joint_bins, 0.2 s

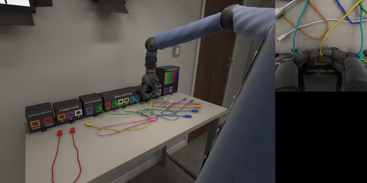R joints 111 45 -124 94 -67 10 50, 838 -386 44, 8 0 -100, 5 100 1, 2, tips 0 -14 159, 15 9 159, -15 13 161. Torso joints 659. Base. Camera 82 250 423, 77 -55 -33, -58 -81 0

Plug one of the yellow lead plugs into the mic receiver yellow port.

128 128 128 128 128 128 128 22 128 114 134 128 142 133 128 141 133 128 128 128 128
